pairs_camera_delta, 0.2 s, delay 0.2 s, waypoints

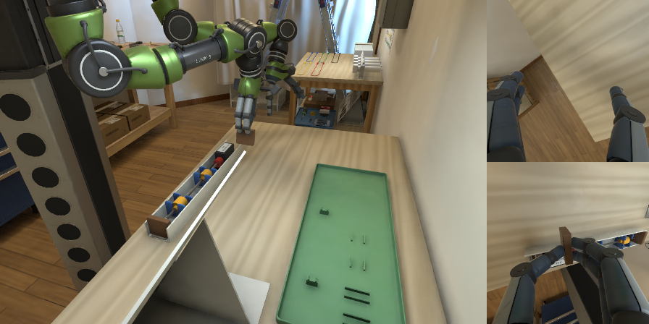R 6 -92 813, -11 97 22, -31 17 -94, 5, tips 0 -12 144, 12 11 146, -12 11 146. L 153 -214 1057, 32 85 42, -80 48 -36, 126, tips 0 75 145, 12 -74 147, -12 -74 147. Base. Camera 454, -2 -86 -50

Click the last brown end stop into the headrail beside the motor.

R: position x=-36 y=-30 z=+90 rotation rx=-0.9 ry=+2.9 rz=+0.1 grip=-5 thumb thumb_x=+0 thumb_y=+26 thumb_z=-15 index index_x=+0 index_y=-24 index_z=-13 middle middle_x=+0 middle_y=-24 middle_z=-13 | L: position x=+0 y=+0 z=+0 rotation rx=+0.0 ry=+0.0 rz=-0.1 | base forward=+0 left=+0 turn_left=+0.0
